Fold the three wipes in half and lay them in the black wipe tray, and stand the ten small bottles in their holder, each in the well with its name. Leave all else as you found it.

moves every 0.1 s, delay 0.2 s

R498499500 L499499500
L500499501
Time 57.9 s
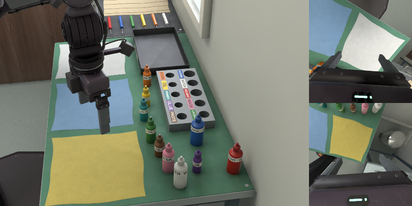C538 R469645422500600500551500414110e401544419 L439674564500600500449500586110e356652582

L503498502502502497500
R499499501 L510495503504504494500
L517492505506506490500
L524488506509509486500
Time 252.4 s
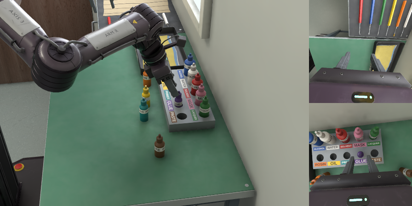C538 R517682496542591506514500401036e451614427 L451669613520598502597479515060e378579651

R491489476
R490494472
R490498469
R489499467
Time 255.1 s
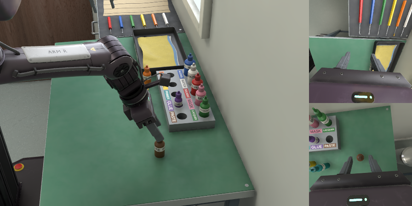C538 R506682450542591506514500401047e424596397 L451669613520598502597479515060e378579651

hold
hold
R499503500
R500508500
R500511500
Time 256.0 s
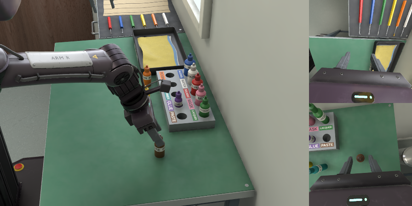C538 R506688450541591506514500401047e425599398 L451669613520598502597479515060e378579651

R500511500
R500509500
R500507500
R499505500
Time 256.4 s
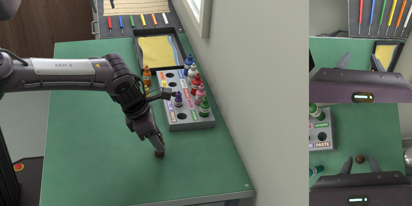C538 R507694450541591506514500401047e426601399 L451669613520598502597479515060e378579651

R500503500
R500502500
hold
hold
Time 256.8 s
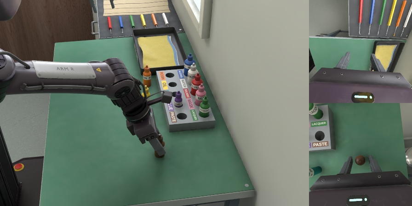C538 R507696450541591506514500401047e426602400 L451669613520598502597479515060e378579651

hold
R498499500500500500496
hold
hold
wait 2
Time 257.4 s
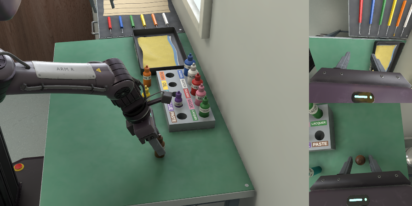C538 R507696450541591506514500401047e426602400 L451669613520598502597479515060e378579651

hold
R500499499500500499496
hold
R499500500500499500496
hold
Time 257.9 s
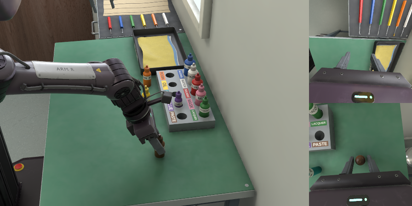C538 R507696450542591506514500401039e426602399 L451669613520598502597479515060e378579651

R499499500500500500496
hold
R499499500500500500496
hold
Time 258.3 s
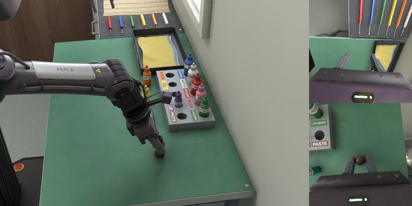C538 R507696450542591506515500401031e426602399 L451669613520598502597479515060e378579651

R499499500500500500496
hold
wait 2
R499495500
R499490500
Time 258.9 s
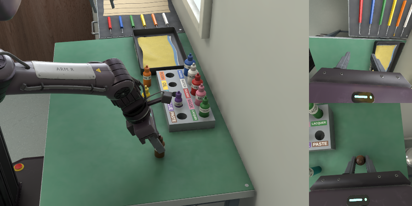C538 R507696450542591506515500401028e426602399 L451669613520598502597479515060e378579651

R499485499
R499483500
R500482501
R502481504
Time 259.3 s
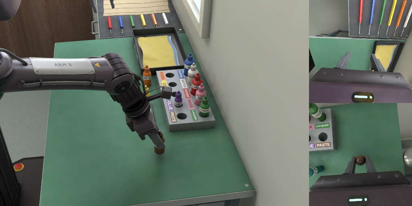C538 R507691450542591506515500401028e425600399 L451669613520598502597479515060e378579651

R505483509
R508487516
R511491522e518509512
R513494525e521511515
